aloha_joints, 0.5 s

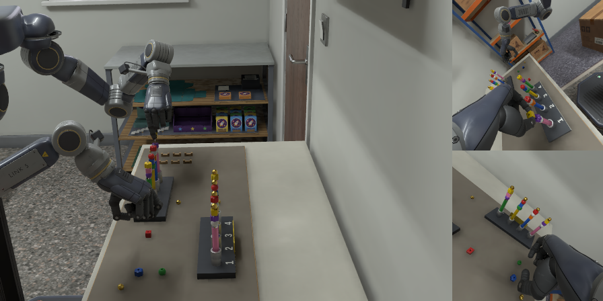R joints -91 -53 99 120 47 -79 19, 423 -318 890, 0 0 -100, 100 1 0, 14, tips 17 26 106, 17 68 108, 7 44 74, -10 40 66, -21 39 59. L joints 35 53 -51 102 80 -101 -38, 413 84 943, 0 0 -100, 0 100 0, 2, tips 15 -34 124, 16 -59 125, 7 -44 64, -10 -42 58, -22 -41 52. Torso joints 529. Base. Camera 631 -1271 1462, -1 92 -39, 100 0 -3
[0.619, 0.917, -0.895, 1.781, 1.396, -1.755, -0.670, 0.02, 0.015, -0.034, 0.124, 0.016, -0.059, 0.125, 0.007, -0.044, 0.064, -0.010, -0.042, 0.058, -0.022, -0.041, 0.052, -1.583, -0.923, 1.727, 2.098, 0.825, -1.384, 0.338, 0.15, 0.017, 0.026, 0.106, 0.017, 0.068, 0.108, 0.007, 0.044, 0.074, -0.010, 0.040, 0.066, -0.021, 0.039, 0.059, 0.529, 0.000, 0.000, 0.000]

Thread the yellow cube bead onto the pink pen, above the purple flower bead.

[0.640, 0.869, -0.922, 1.782, 1.358, -1.739, -0.708, 0.00, 0.016, -0.042, 0.122, 0.016, -0.053, 0.124, 0.007, -0.044, 0.064, -0.010, -0.042, 0.058, -0.021, -0.041, 0.052, -1.583, -0.923, 1.727, 2.098, 0.824, -1.384, 0.338, 0.15, 0.017, 0.027, 0.106, 0.017, 0.068, 0.108, 0.007, 0.044, 0.073, -0.010, 0.040, 0.066, -0.021, 0.039, 0.059, 0.529, 0.000, 0.000, 0.000]
